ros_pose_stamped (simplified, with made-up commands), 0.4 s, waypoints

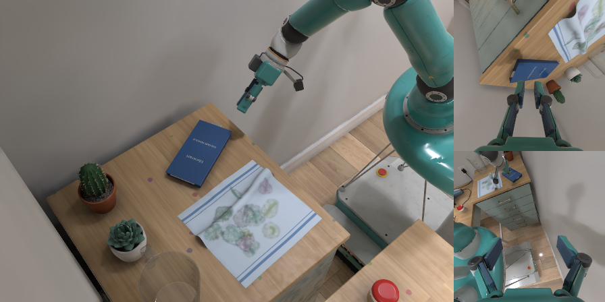R 424 -13 269, 5 76 -64, 96 -22 -19, 96. L 371 547 111, 4 66 -75, -71 54 44, 18. Camera -254 1082 1012, 47 -36 -80, -62 -78 -1
right_pose: {position: {x: 0.4239, y: -0.0127, z: 0.2693}, orientation: {x: -0.734, y: -0.532, z: -0.271, w: 0.324}}
right_gripper: {position: 0.0960}
left_pose: {position: {x: 0.3709, y: 0.5468, z: 0.1112}, orientation: {x: -0.354, y: 0.865, z: 0.321, w: 0.156}}
left_gripper: {position: 0.0183}

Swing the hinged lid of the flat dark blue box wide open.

right_pose: {position: {x: 0.4237, y: -0.0126, z: 0.2694}, orientation: {x: -0.733, y: -0.532, z: -0.270, w: 0.325}}
left_pose: {position: {x: 0.4192, y: 0.5666, z: 0.0859}, orientation: {x: -0.171, y: 0.870, z: 0.463, w: 0.025}}
